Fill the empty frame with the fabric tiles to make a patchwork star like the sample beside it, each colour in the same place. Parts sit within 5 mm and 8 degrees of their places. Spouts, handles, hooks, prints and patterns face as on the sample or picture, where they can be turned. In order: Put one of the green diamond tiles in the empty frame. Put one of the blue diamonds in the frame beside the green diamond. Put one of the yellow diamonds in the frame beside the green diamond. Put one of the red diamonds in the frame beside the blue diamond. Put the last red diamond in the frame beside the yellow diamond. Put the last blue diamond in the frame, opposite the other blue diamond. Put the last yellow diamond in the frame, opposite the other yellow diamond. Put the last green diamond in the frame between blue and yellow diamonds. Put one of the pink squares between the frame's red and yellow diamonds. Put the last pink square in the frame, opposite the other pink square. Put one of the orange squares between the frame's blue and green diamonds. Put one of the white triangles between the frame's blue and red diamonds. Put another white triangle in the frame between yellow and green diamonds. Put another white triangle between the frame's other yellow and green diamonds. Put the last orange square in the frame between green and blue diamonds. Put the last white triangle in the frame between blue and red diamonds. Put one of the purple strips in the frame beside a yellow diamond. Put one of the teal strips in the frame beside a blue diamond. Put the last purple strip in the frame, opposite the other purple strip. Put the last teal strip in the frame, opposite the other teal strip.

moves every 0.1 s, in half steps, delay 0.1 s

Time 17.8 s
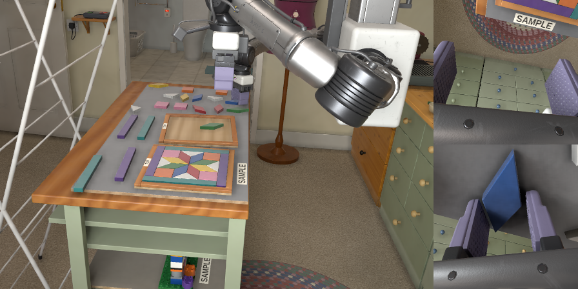C524 R528637654499600500451500587041e571585723 L507570487500600500501500600094e563556436

hold
hold
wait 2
R500500500500500500497
hold
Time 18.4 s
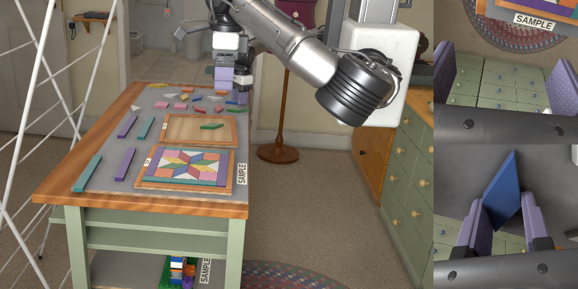C524 R528637654499600500451500587031e571585723 L507570487500600500501500600094e563556436

hold
R500496500500500500496
R500482500500500500509
R498466499500498500500
R493464490500492500500
R486470475500484500500
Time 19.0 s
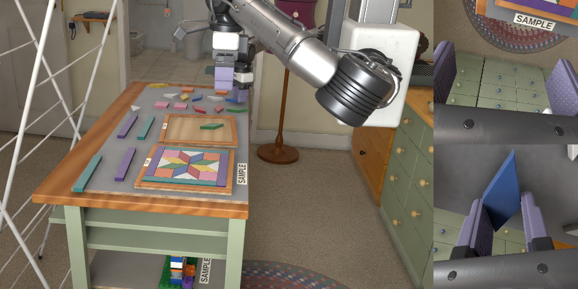C524 R527633654499600500450500586031e570584723 L507570487500600500501500600094e563556436

R477478456500474500500e446498478
R467484442500468500500
R460488430500464500500
R458492423500464500500
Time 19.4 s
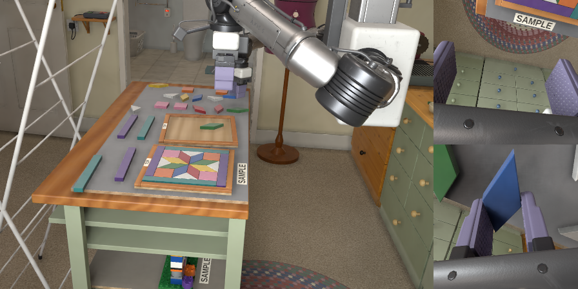C524 R522629645499600500434500575032e557585716 L507570487500600500501500600094e563556436

R457494421500462500500
R457496421500462500500
R457498421500464500500
R457500421500464500500e428500431
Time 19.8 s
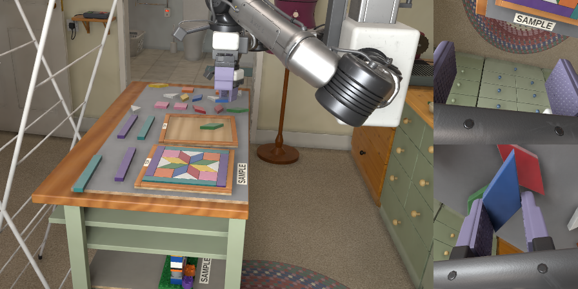C524 R513627628500600500416500555032e539587703 L507570487500600500501500600094e563556436

R457502421499464502500
R457504421499462502500
R457504421498462499500
R458508421498464499500
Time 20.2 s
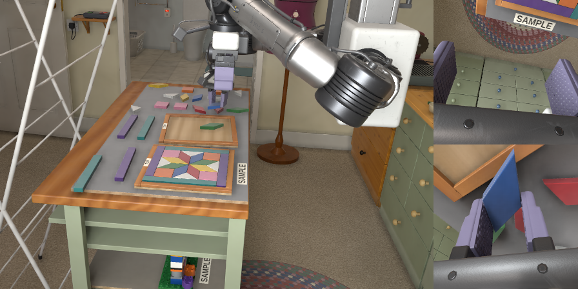C524 R504628612500600500405500531032e527587688 L507570487500600500501500600094e563556436

R461512428499464502500
R466514438499464502500
R476514455500470500500
R484514470500480500500
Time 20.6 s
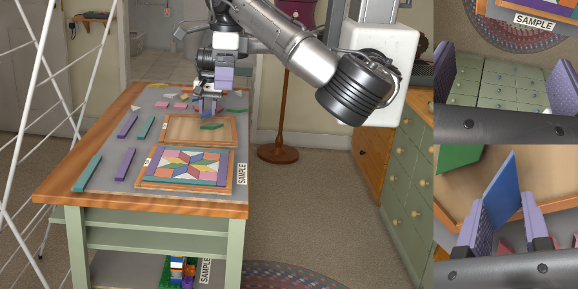C524 R497630597500600500400500505032e520589675 L507569486500600500501500600094e563556436

R492510485500490500500
hold
hold
hold
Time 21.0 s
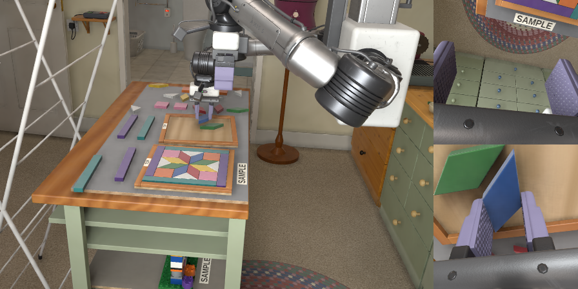C524 R495632595500600500400500499032e519589673 L507570487500600500501500600094e563556436

R500508500
R500516500
R502520499
R502516499
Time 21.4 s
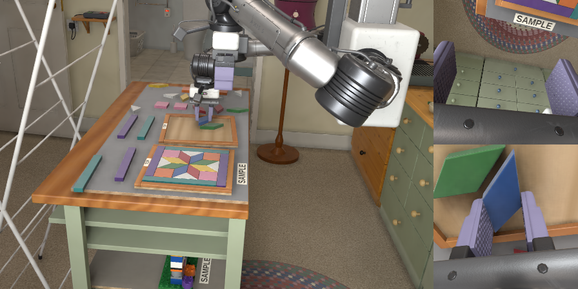C524 R495634594500600500400500499032e519591673 L507570487500600500501500600094e563556436

R502510499
R502504499
R502502499
hold
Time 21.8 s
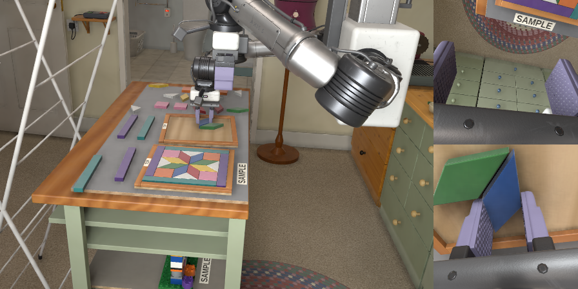C524 R496636594500600500400500499032e519592673 L507570487500600500501500600094e563556436

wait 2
R500500500500498500510
R500500500500498500509
R500500500500500500500
hold
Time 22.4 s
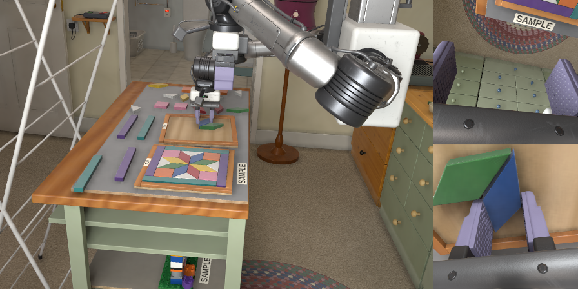C524 R496636594500600500400500498040e519592673 L507570487500600500501500600094e563556436

hold
hold
R500490500
R501474498
R496466507500502500500
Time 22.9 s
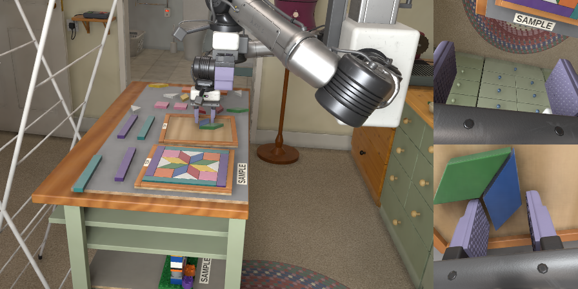C524 R496634594500600500400500498041e519591673 L507570487500600500501500600094e563556436

R492474521500506500500
R486482542500512500500
R478486560500516500500e520484545
R471486579500518500500e527482556
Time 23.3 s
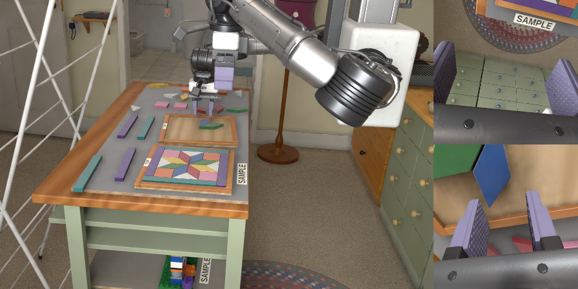C524 R493629601500600499400500506041e521588678 L507569486500600500501500600094e563556436

R465490590500520500500
R464494596500520500500
R466496596500520500500
R466498596500520500500
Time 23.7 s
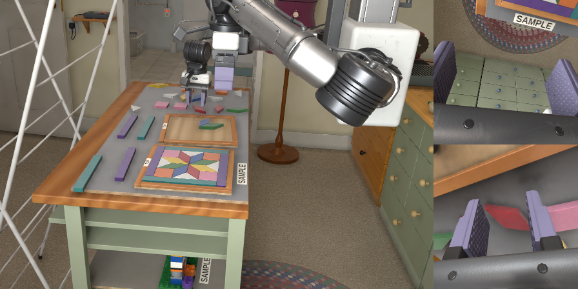C524 R486627621500600499402500520041e529586691 L507570487500600500501500600094e563555436

R466500596500520500500
R463504598502520501500
R463506598502520501500
R467510590500520500500e528496531
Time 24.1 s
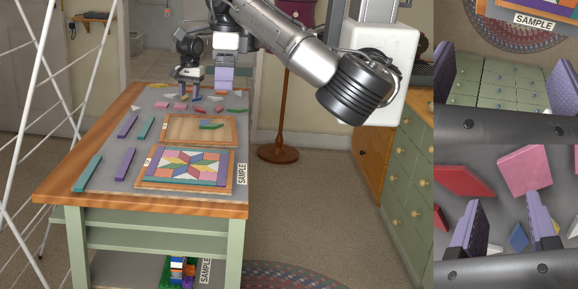C524 R478628641500600500406500534041e535585699 L507570487500600500501500600094e563555436

R472514581500520500500e524494526
R477518566500518500500
R482518547502514501500
R490514526502510501500
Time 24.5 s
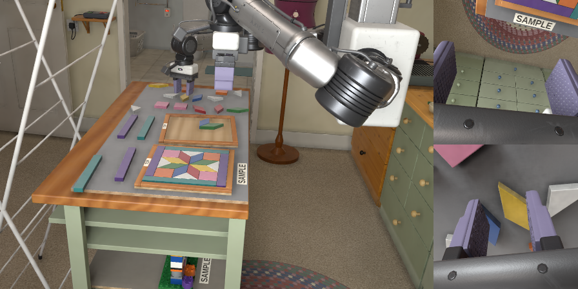C524 R473631655500600499411500545041e539585703 L507570487500600500501500600094e563556436

R495506509
hold
hold
hold
R501514498
